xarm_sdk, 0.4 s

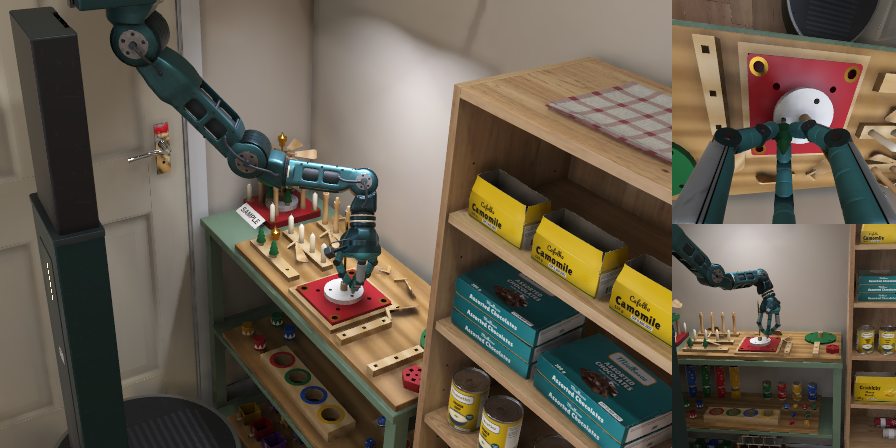R 458 -300 98, -1 13 -99, 38 92 12, 15, tips 0 -16 152, 13 7 152, -14 8 152. Base. Camera -426 -1694 1193, 44 75 -50, 87 -49 4
arm.set_servo_cartesian([458.4, -299.7, 97.5, 173.3, -3.5, 157.9])
arm.set_gripper_position(84)
arm.move_thumb(0.0, -15.6, 152.0)
arm.move_index(12.8, 7.4, 151.6)
arm.move_middle(-14.2, 8.2, 151.9)
base.move(0.0, 0.0, 0.0)

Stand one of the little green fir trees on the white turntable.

arm.set_servo_cartesian([457.3, -299.1, 88.9, 173.7, -3.9, 157.9])
arm.set_gripper_position(0)
arm.move_thumb(0.0, -11.2, 150.3)
arm.move_index(7.1, 3.8, 148.8)
arm.move_middle(-8.0, 3.1, 148.6)
